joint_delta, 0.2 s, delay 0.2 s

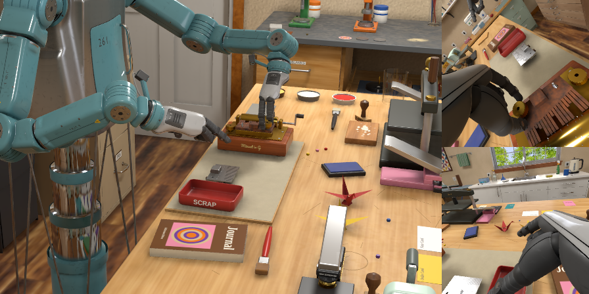R joints -2 33 11 120 64 -61 32, 438 -250 182, 15 74 -65, 99 -16 5, 72, tips 15 -12 123, 16 106 124, 6 44 75. L joints 52 24 -43 68 79 -80 -65, 513 139 92, 0 0 -100, -1 100 0, 16, tips 9 -25 124, 22 -68 125, 6 -44 70. Torso joints 425. Base. Camera 843 -1717 755, -22 90 -36, 97 25 2

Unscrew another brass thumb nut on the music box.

R500500500500500500500499t500500500i500500500m500499501 L500500500500500500500484t496486500i505514499m500500500 B500500500
